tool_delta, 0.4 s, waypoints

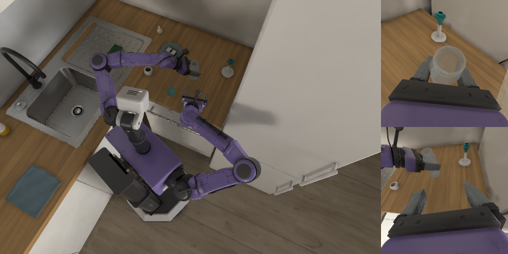R 48 1029 622, 19 49 85, 98 0 -22, 94. L 53 1089 825, 81 57 15, 18 1 -98, 59. Base. Camera 2112, 1 92 39, 100 -2 0

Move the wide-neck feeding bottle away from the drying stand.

R500500500500500500500 L455524511495499502496 B500500500
